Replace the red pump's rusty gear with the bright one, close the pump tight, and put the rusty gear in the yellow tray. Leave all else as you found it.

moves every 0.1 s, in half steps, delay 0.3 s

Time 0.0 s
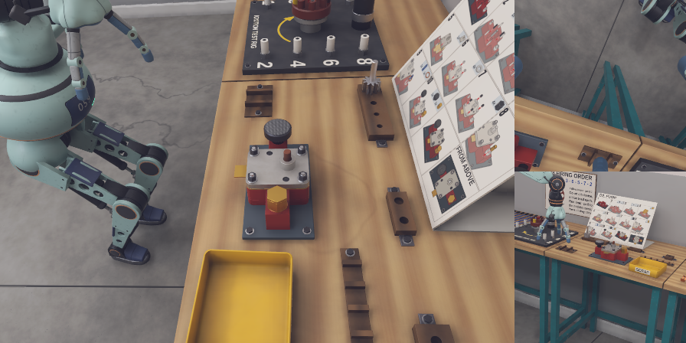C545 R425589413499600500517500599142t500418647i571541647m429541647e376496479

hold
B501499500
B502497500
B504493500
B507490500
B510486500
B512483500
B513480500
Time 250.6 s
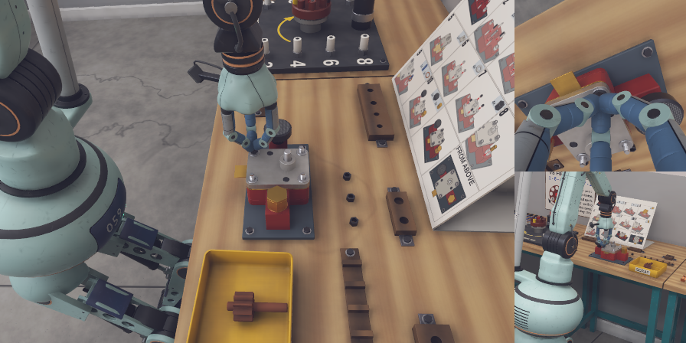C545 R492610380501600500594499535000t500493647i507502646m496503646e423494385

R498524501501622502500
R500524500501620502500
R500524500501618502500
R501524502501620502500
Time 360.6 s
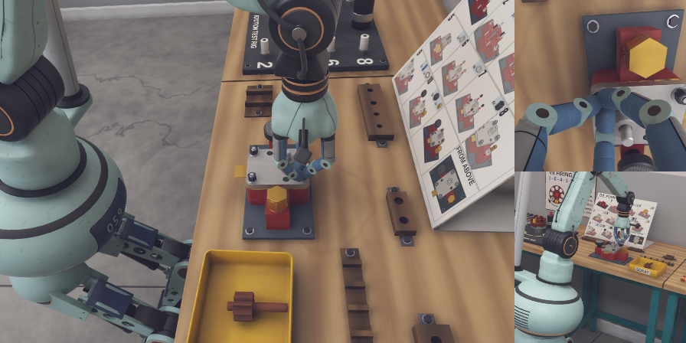C545 R512610363501600500439500579000t500493645i511499646m500505643e440501380

R498518501503620503500m508490495
R498518501503620503500t500510496
R498518501503620503500t500510496i481497492
R500518503503620503500m507490495
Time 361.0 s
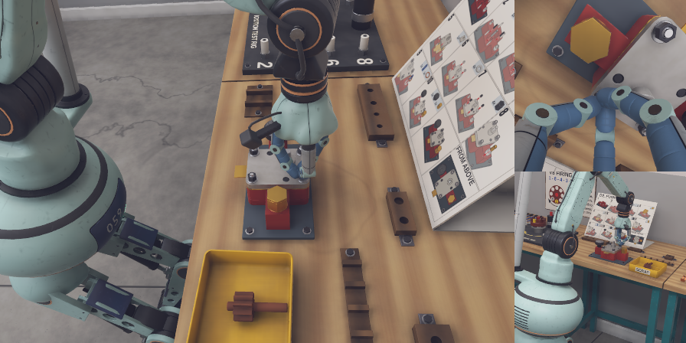C545 R512610363501600500524500597000t500494645i511498646m502505643e440501380

R500520503501622502500t500511495i480497491m508490494
R503518503501622502500t500510496
R503518503501620502500m506490495
R504518502501620502500
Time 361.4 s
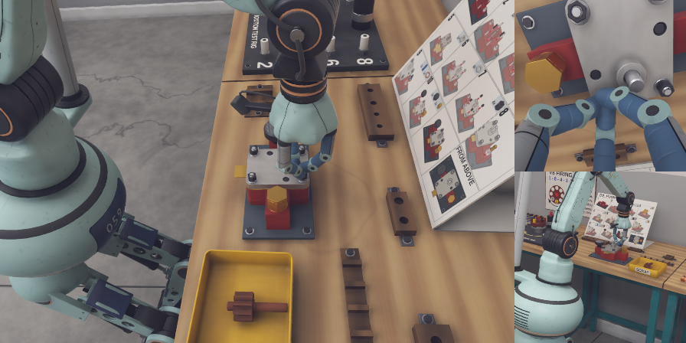C545 R511611363500600500586500551000t500495645i511497646m504504643e440501380

R504520502501620502500
R506520501501620502500
R504520499500622500500
R504520499500620500500
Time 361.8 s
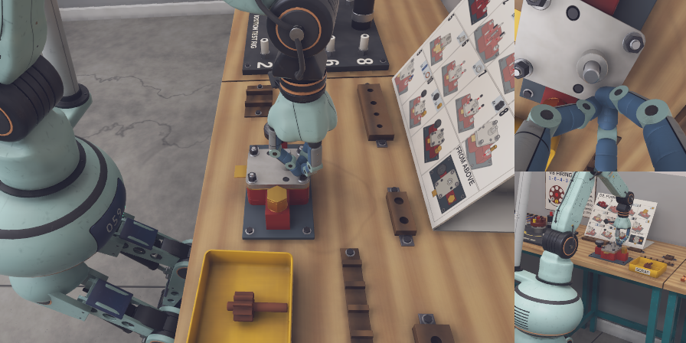C545 R511611363500600500594500466000t500496645i511497647m505505643e440501380

R503520497501620502500
R503520497501622502500
R502520496498620501500
R502520496500620503500
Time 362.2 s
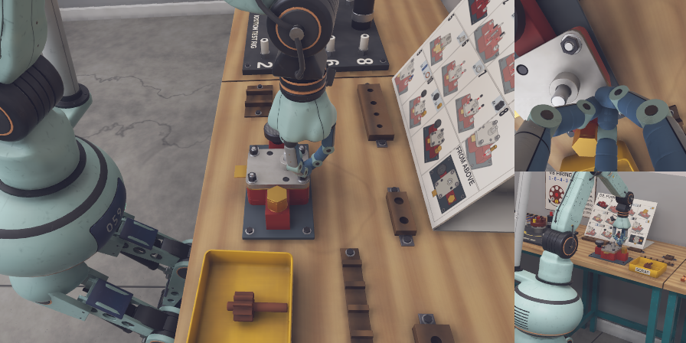C545 R511611364500600501530501405000t500496645i511497647m505505643e440501380

R501520494501622502500
R499520496500620503500
R499520496500620503500
R496520495500622503500
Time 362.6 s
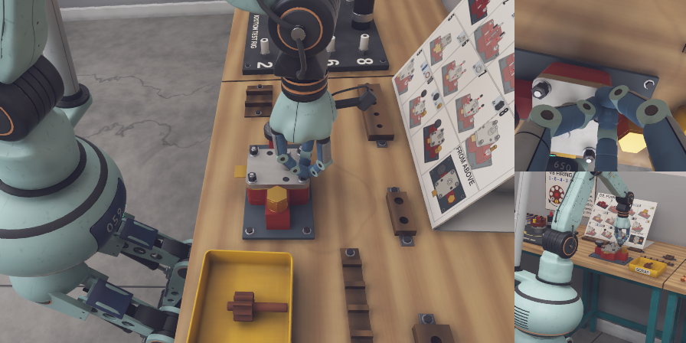C545 R512611364501600501444501417000t500496645i511497647m505505643e440501380

R496516495500612503500
R496500498501570504500
R494484499
R496482498500506500500
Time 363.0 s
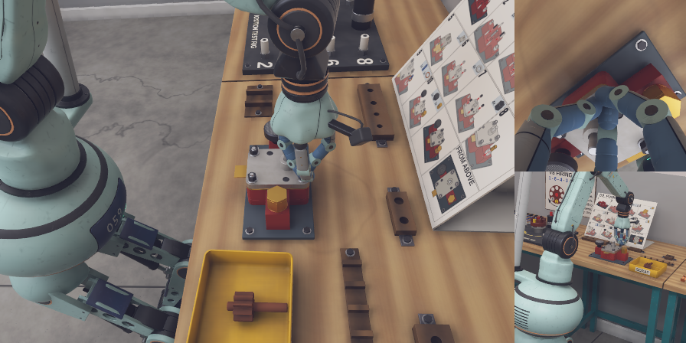C545 R512611363501600500401501489000t500496645i511497647m505505643e440501380

Rm505489494
hold
hold
hold
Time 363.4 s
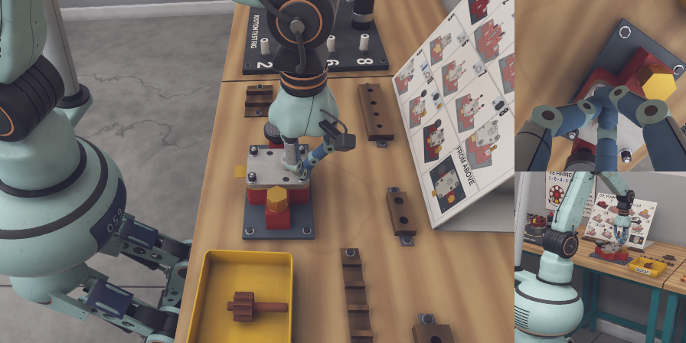C545 R512608363501600501400501500000t500496646i511497647m505506644e438500380

R500500500500450500500
R500500500500400500500t500507496i483500493m502490497
R500500500499384498500t500501499i491504497m495494501
R500500500499384498500
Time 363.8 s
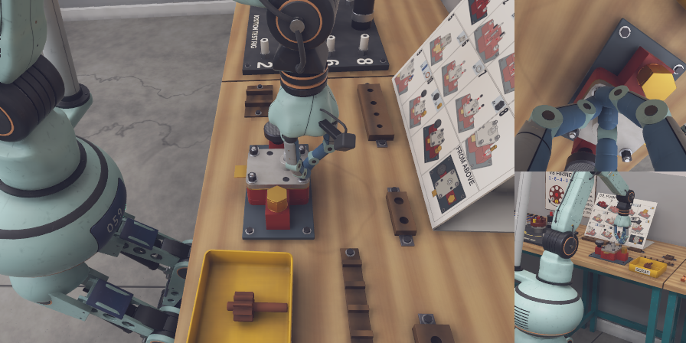C545 R512608363500600501401500485000t500496646i511497647m505506643e439500380

R500500500499384498500i491503497m496494500
R500502500500380500500
R500500500500380500500m497495500
R500500500499384498500t500502499
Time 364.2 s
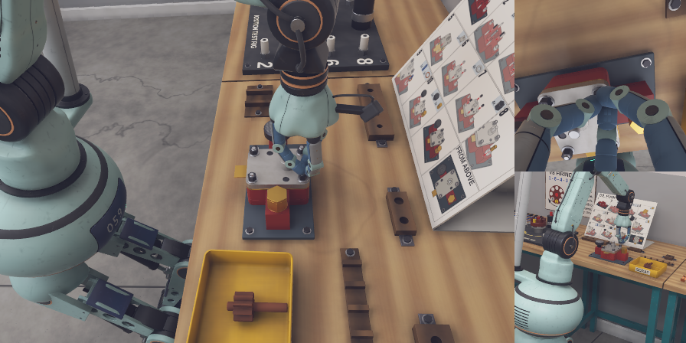C545 R512608363500600500459500409000t500494646i512498647m503506644e439500380

R500500500499380498500i491503497
R500500500500380500500m497495500
R500500500500384500500
R500500500499384498500
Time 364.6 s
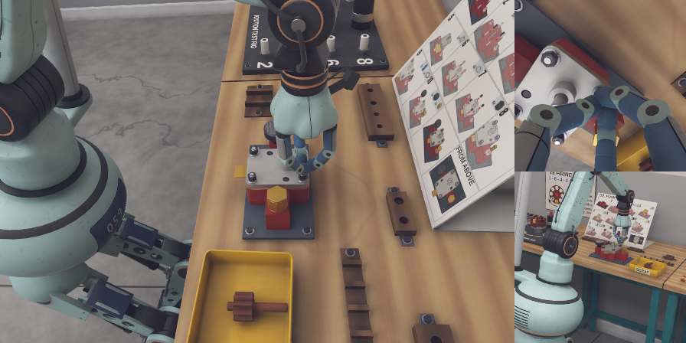C545 R512608363500600500547500412000t500494646i512498647m503506644e439500380

R500500500499380498500
R500500500500382500500t500501498i492503497
R502500499500384500500
R502500499500382500500
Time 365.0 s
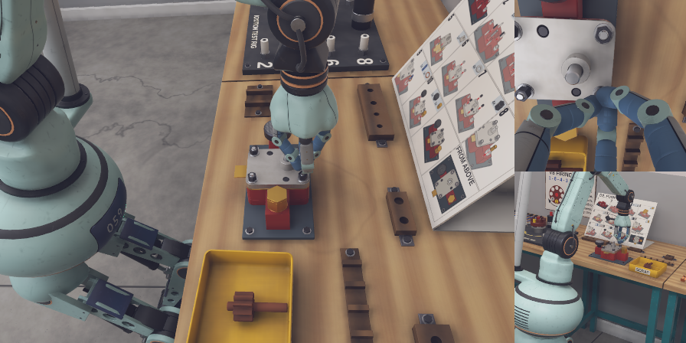C545 R512608363500600500596500470000t500494646i512498647m503506644e439500380

R500500500499382498500
R498500501499380498500
R498500501500384500500
R500502500500382500500i492504498
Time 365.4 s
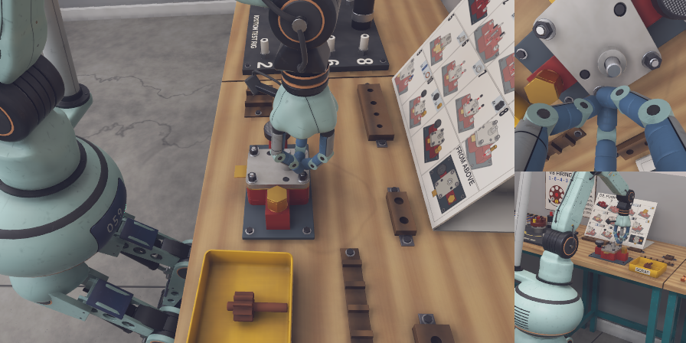C545 R512608363500600500583500556000t500494645i512498647m503506644e439500380

R502502499499380498500m496496501
R500500500499380498500
R500498500499380498500m496496500
R500500500500382500500i493504498
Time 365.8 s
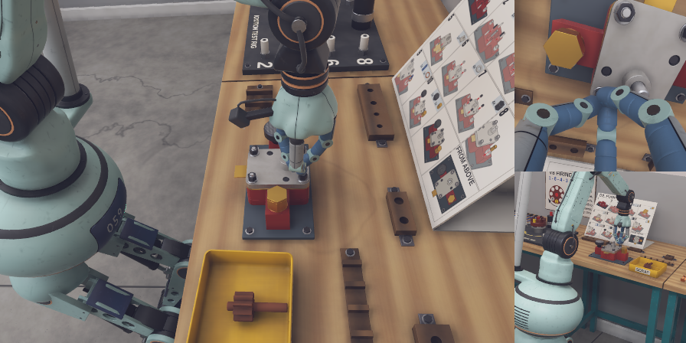C545 R512608363500600500509500600000t500494645i512498647m503506644e439500380

R500508500500382500500
R500514500499398498500t500501500
R500522500499480498500
R500524500500570500500
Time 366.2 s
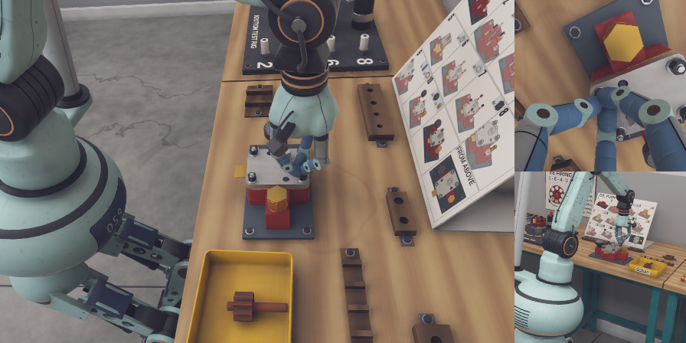C545 R512609363500600501427499569000t500494645i512499647m502506643e439501380

R500520500501612502500t500503498i490502496m499494500
R498520501503618503500t500506497i484499493m504491498
R498520501503622503500t500509496i481497491m506489496
R498518501501620502500m506490496
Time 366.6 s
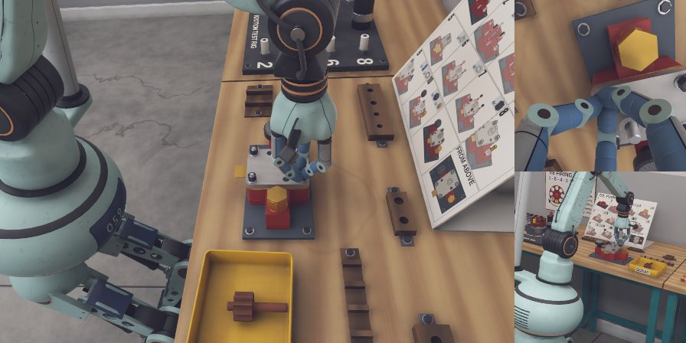C545 R512611363501600500448500586000t500495644i512499647m503506642e440501380

R500518503501618502500
R500518503503622503500i481498491
R501518504503620503500t500509496m505489496
R503518503501622502500
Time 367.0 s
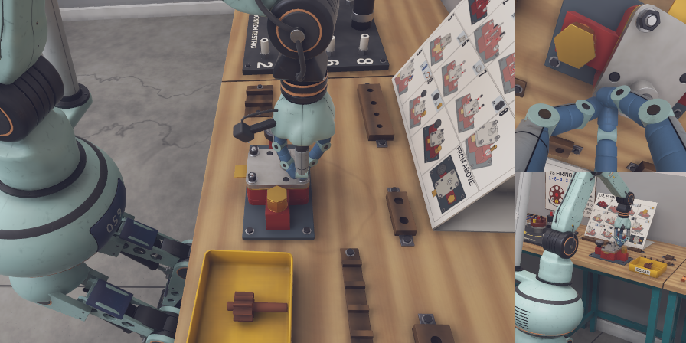C545 R512611363501600500545500589000t500496644i512498646m505505642e440501380

R503518503503622500500
R505516503503620500500i483500493
R505516503501620502500t500508497
R506518501501622502500
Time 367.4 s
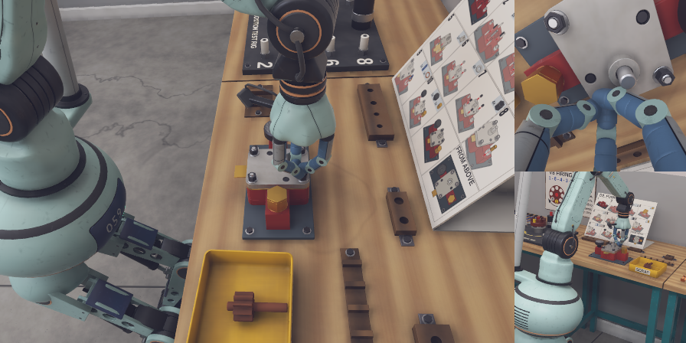C545 R511611363500600500595500530000t500497644i510495645m506504642e440501380

R504518499500618500500i481501491
R506518498500620500500
R506518498501620502500
R505518496501620502500
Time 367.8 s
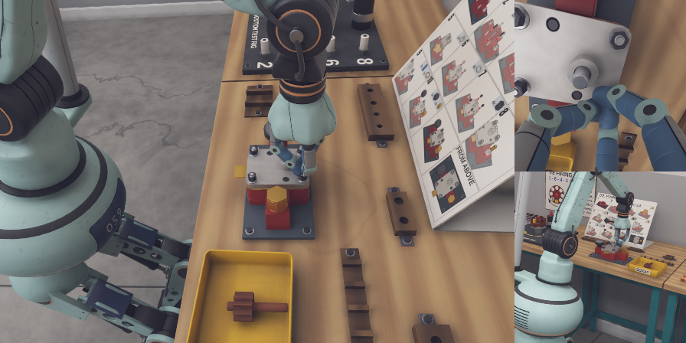C545 R511611364500600500583500444000t500497644i511494646m507505642e440501380

R503518495500620500500
R501518494498620501500
R501518494500622503500
R501518494501620502500
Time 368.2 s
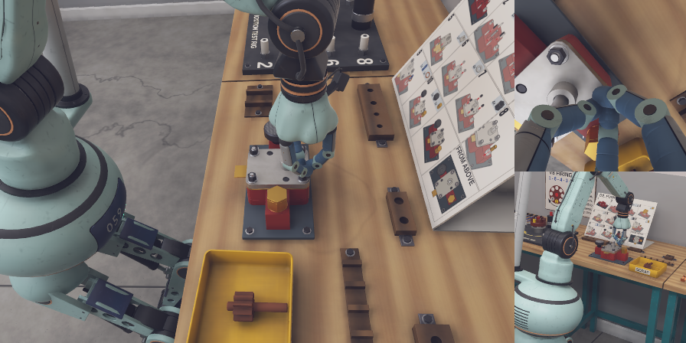C545 R512611364501600501498501400000t500497645i511494646m507505642e440501380

R498518494501622502500
R496518495500622503500
R496518495501622504500
R495516497501612504500
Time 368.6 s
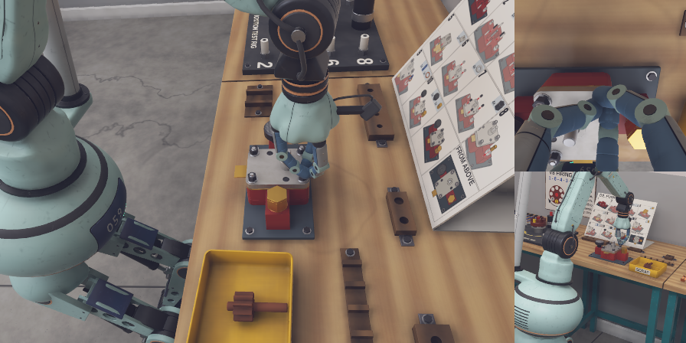C545 R512611364501600501428502431000t500497645i511494646m507505642e440501380

R493498498500568503500
R494482499500526503500
R496482498t500509495
R497492500500502500500m503489495
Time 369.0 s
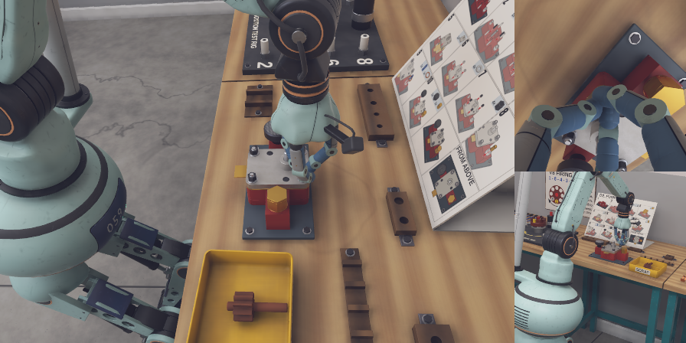C545 R512611363501600501400501498001t500496645i511494646m507505642e440501380

hold
hold
R500498500500456500500i482499491m504491495
R500498500500414500500t500502497i487502494m498494498
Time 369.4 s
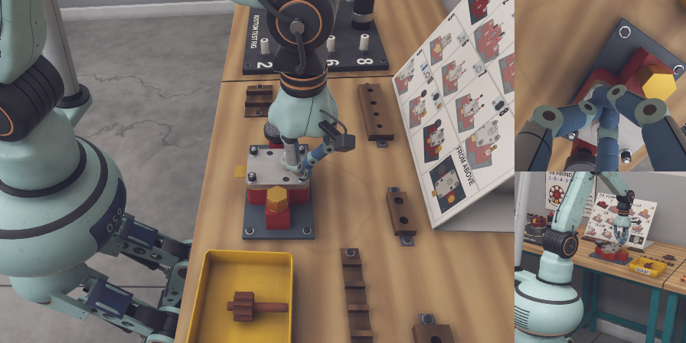C545 R512608363500600501400500500000t500497645i511494646m507506642e439500380

R502500499499400498500t500492500i497507498m487500502
R500500500499396498500t500485501i506512500m479505504
R500498500499396498500t500485502i507513501m479506505
R500498500500396500500i505509502m485503504
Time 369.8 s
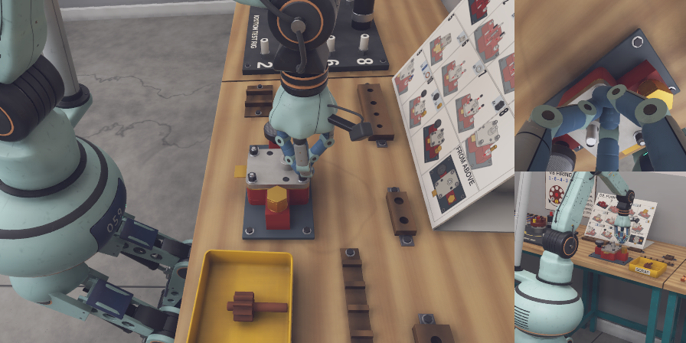C545 R512608363500600500418500443002t500494644i512495645m504506642e439500380

R500500500500398500500t500497501i502506501
R500500500499398498500
R500500500499398498500i499502500
R500498500500396500500
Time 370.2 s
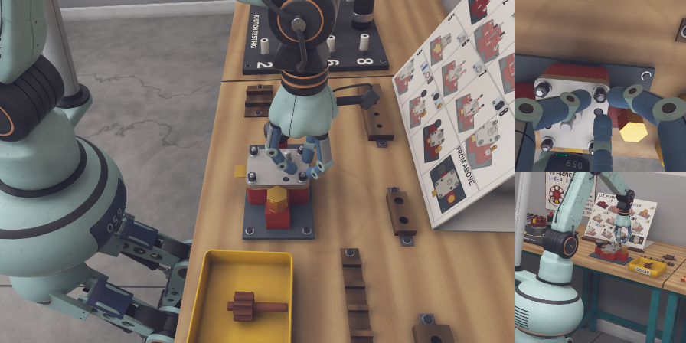C545 R512608363500600500474500404021t500481646i517508647m485510647e439500380

R500498500500398500500
R500500500500396500500
R500500500500396500500
R500500500499398498500
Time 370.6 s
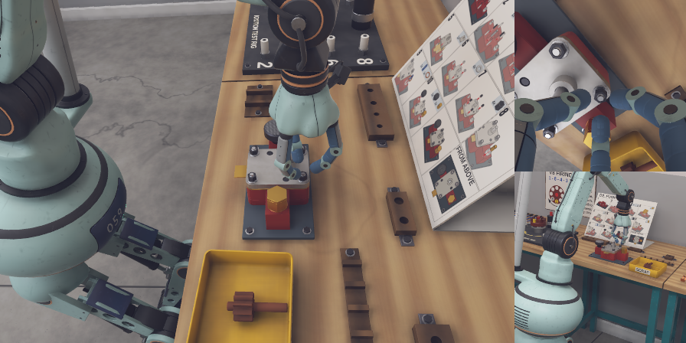C545 R512608363500600500549500413021t500481647i516510647m484510647e439500380

R500498500499396498500
R500498500500396500500
R500500500500398500500
R500500500500404500500
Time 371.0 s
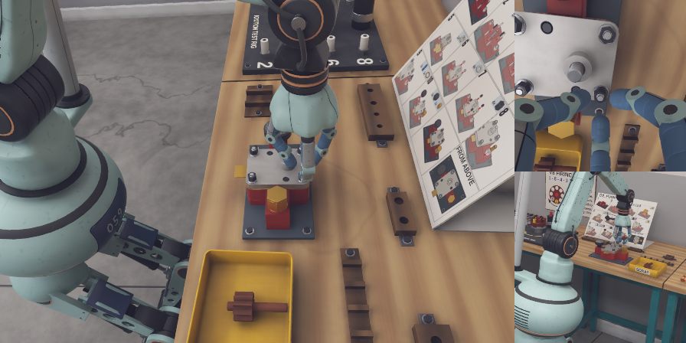C545 R512607363500600500597500474021t500481647i516510647m484510647e438500380

R500500500500440500500
hold
R500500500500498500500
hold
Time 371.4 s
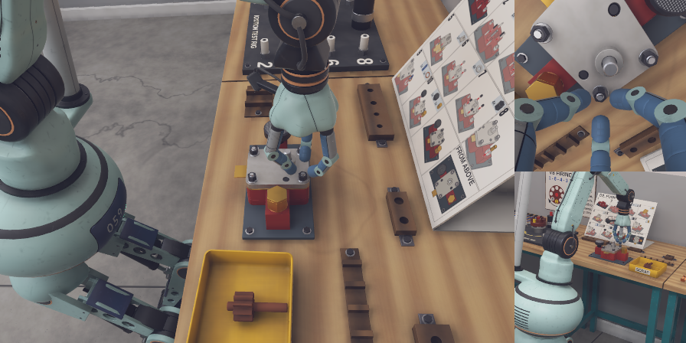C545 R512607363500600501593500537021t500481647i516510647m484510647e439500380

R500502500500504500500
R500512500500528500500
R500520500500548500500
R500522500500538500500
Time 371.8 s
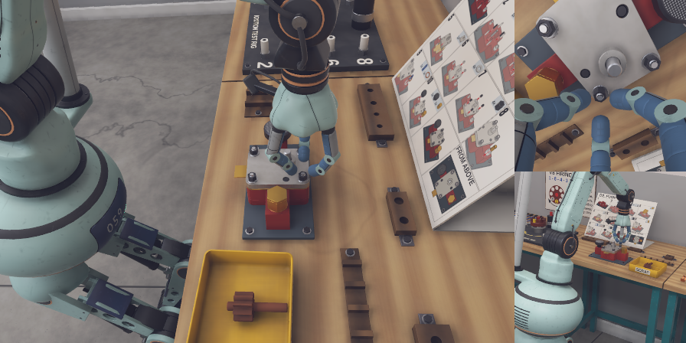C545 R512607363500600501593500537021t500481647i516510647m484510647e439500380

R500520500500516500500
R500512500500504500500
hold
hold
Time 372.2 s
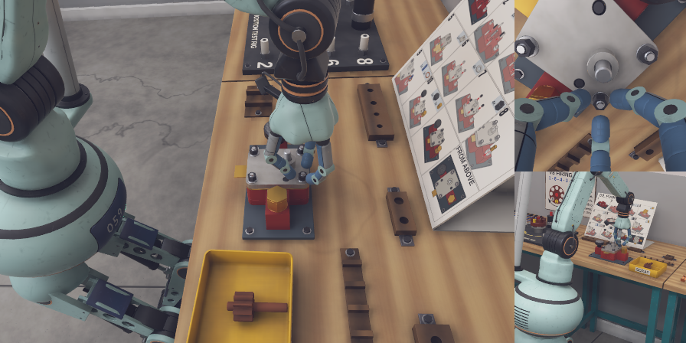C545 R512612363500600500599500513021t500481647i516510647m484510647e441501380

Rt500505500i496497500m505497500
hold
Rt500505500i496497500m505497500
Rt500505500i495497500m505497500
Rt500505500i495498500m501499499
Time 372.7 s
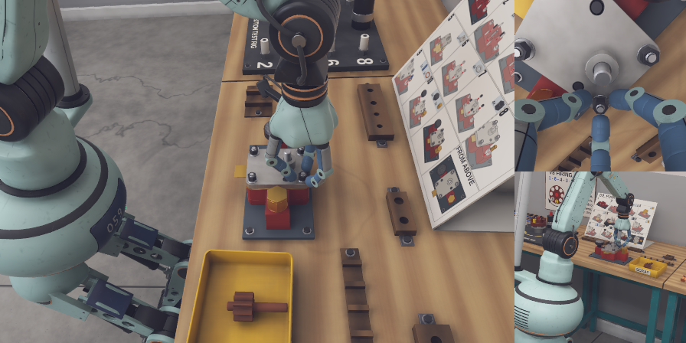C545 R512612363500600500599500513014t500485647i514508647m487508647e441501380

Rt500502499i496498498m504497498
Rt500508495i490494493m512493493
Rt500511493i486492490m516490490
R500500500500504500500i487492492m515491491
R500500500500518500500t500510495
